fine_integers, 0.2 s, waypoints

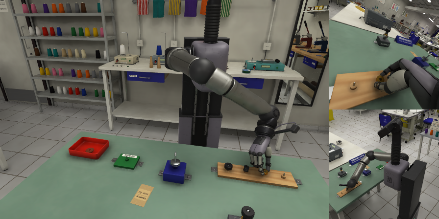R 478 152 29, 34 22 -91, 59 -81 3, 9, tips 13 23 105, 13 55 106, 5 37 62, -8 34 55. Base. Camera 1029 -161 501, -91 -5 -42, -5 100 0
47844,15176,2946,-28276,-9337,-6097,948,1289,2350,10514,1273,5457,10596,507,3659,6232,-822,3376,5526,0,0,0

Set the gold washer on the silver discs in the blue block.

47799,15227,3020,-28277,-9339,-6093,0,1288,2942,10307,1376,4762,10387,507,3659,6033,-822,3376,5326,4,-11,0
